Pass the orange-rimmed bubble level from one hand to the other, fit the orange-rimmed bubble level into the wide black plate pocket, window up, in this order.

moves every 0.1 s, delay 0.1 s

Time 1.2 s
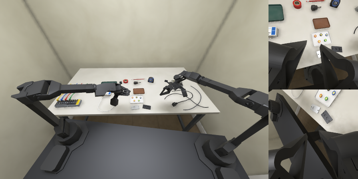C544 R552626367443581487550547573028 L489632380528574562592498461032

R481501536477496509500 L541555528511505498500
R482502535477496510500 L538556526509507497500
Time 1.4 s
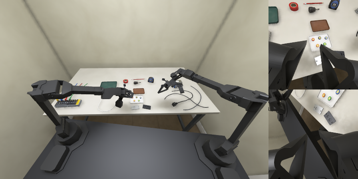C544 R549627372440576476546558567028 L495641384529570566592500460032

R482502533478496510500 L533553522506508496500
R483502532478496511500 L526549519503508495500
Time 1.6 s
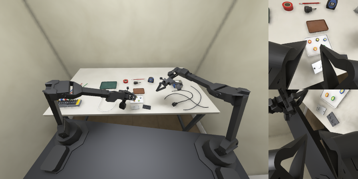C544 R547628376438572468543565562028 L499648387531567567591500458032

R484503531478496511500 L519541514501507496500
R486504530479497512500 L511532510500506497500
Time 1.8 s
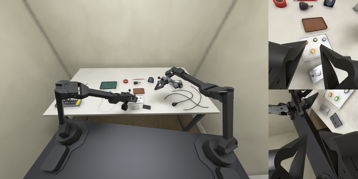C544 R544629382435562456537577552028 L503658389536566566589497454032

R491503524483497510500 L506520506500505498500
R495500515
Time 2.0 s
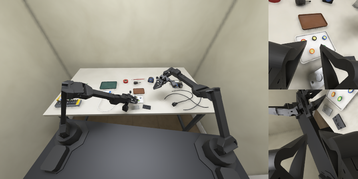C544 R542631386432553449533584543028 L504663390538566565588496452032

L502502503500502499500
hold
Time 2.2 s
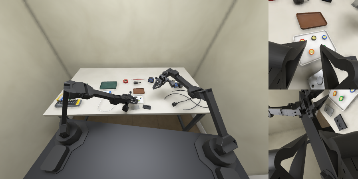C544 R542632388432549446531586540028 L505664391540566564587496451032

hold
hold
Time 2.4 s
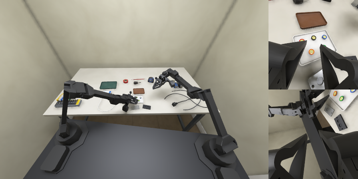C544 R542632388432549446530587540028 L505664391540566564587496450032

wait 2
L501499500498501500500
L502501499496501501500
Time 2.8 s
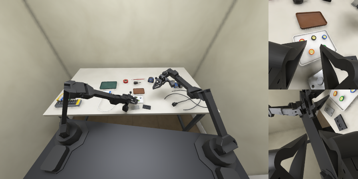C544 R542632388432549446530587540028 L505664391540566564587496450032

L503506498493502502500
L505510498490502502500
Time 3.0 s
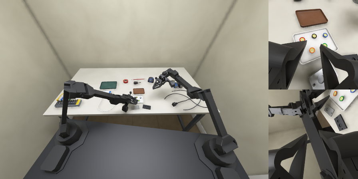C544 R542632388432549446530587540028 L504665390539568562586496449032

L506513500490502501500
L506515502491501500500
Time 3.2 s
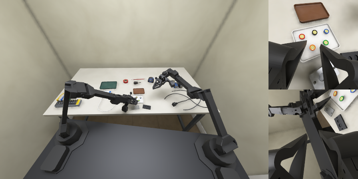C544 R542632388432549446530587540028 L505668389539572557585496448032

L507512504494500499500
L506508505
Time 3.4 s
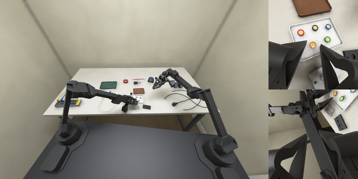C544 R542632388432549446530587540028 L505671389538575553585494447032

hold
L505498504
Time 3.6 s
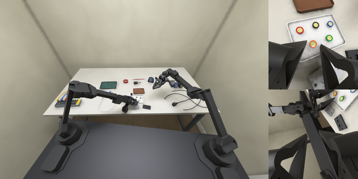C544 R542632388432549446530587540028 L505673389538577552585493448032

hold
hold
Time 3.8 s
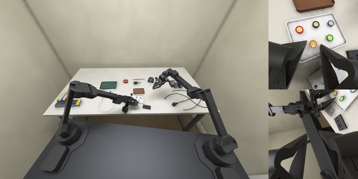C544 R542632388432549446530587540028 L505673389538577552585493448032

L504494504501500498468
hold
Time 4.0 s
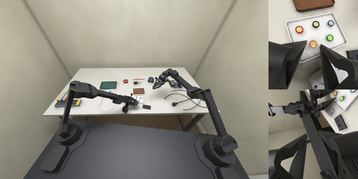C544 R542632388432549446530587540028 L505674389538577552585493448023

hold
hold
